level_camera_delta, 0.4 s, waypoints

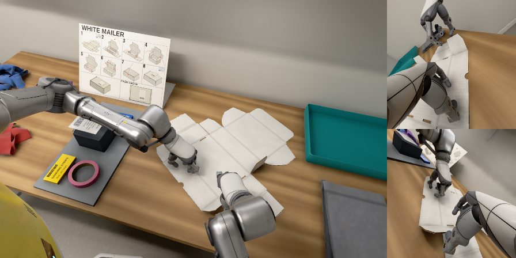R 108 687 324, -2 99 16, -14 -16 98, 29, tips 15 18 120, 17 81 123, 6 47 81, -11 44 71. L -16 750 454, 0 100 0, -93 0 37, 22, tips 15 -23 120, 18 -75 121, 7 -47 79, -11 -44 70. Base. Camera 754, 2 76 65, 100 -3 0

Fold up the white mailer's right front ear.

R484506527504515514486t502514501i499500500m500499499r500500500 L499508500500500500503t499500502i499495502m500500499r500500499 B500500501
